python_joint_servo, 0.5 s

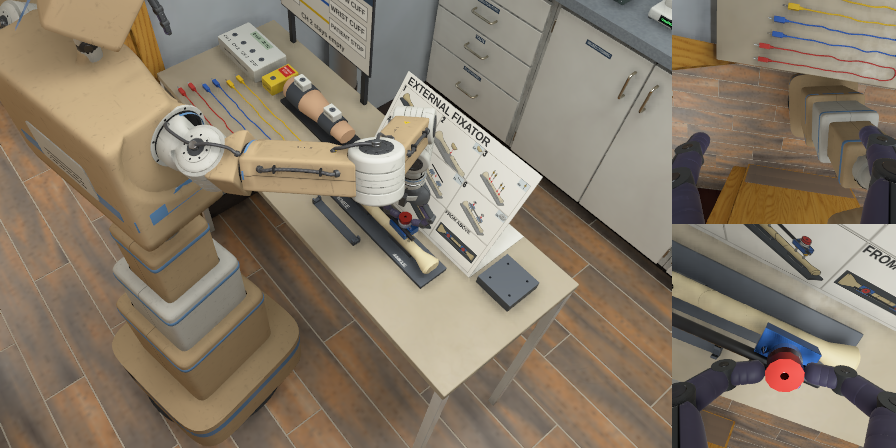R joints 113 65 -132 94 -68 8 -165, 352 -495 117, 0 0 -100, 20 -98 1, 29, tips 0 -23 130, 0 23 131. L joints 146 41 -118 127 -76 39 -100, 298 281 327, 0 0 -100, 0 -100 0, 126, tips 0 75 146, 0 -74 147. Torso joints 590. Base. Camera -338 -888 1215, 43 38 -82, 66 -76 0
right.servo_j([1.974, 1.126, -2.295, 1.635, -1.195, 0.136, -2.871])
right.gripper.move(0.029)
right.move_thumb(0.000, -0.023, 0.130)
right.move_index(0.000, 0.023, 0.131)
left.servo_j([2.543, 0.720, -2.055, 2.208, -1.320, 0.674, -1.744])
left.gripper.move(0.126)
left.move_thumb(0.000, 0.075, 0.146)
left.move_index(0.000, -0.074, 0.147)
torso.move(0.590)
base.move(0.000, 0.000, 0.000)

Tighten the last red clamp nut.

right.servo_j([1.974, 1.126, -2.295, 1.635, -1.195, 0.136, -2.870])
right.gripper.move(0.009)
right.move_thumb(0.000, -0.011, 0.124)
right.move_index(0.000, 0.002, 0.120)
